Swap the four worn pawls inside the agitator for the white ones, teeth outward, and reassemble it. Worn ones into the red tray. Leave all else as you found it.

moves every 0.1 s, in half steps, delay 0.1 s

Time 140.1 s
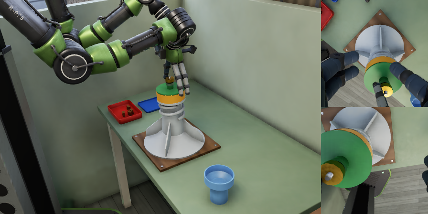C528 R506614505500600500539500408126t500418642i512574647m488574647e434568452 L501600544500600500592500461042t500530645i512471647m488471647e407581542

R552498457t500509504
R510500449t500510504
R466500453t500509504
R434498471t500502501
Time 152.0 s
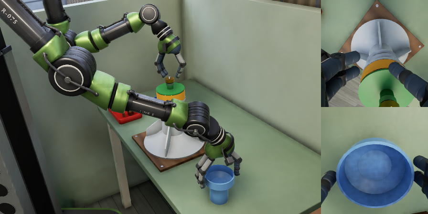C528 R533665438500600500405500470104t500439645i512560647m488560647e440567432 L502620540499600499589500454039t500528645i512472646m488473646e402581542

L503640577501492498500
L503642574501492498500
L501642572501492498500
L503642574501492498500
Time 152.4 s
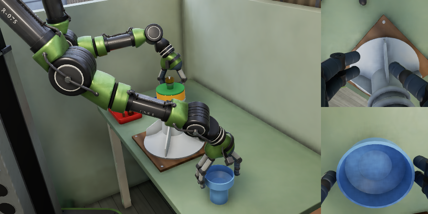C528 R533665438500600500405500470104t500439645i512560647m488560647e440567432 L502642552499600499590500457039t500528645i512472646m488473646e402581542

L502640578
L502634581501494498500
L502622585
L501606582501496498500
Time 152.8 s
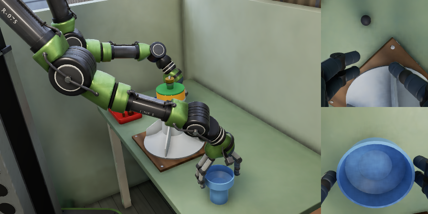C528 R533665438500600500405500470104t500439645i512560647m488560647e440567432 L503664564500600499592500460039t500528645i512472646m488473646e408581544

L501578570501496498500
L500552551
L499526530
R497498498
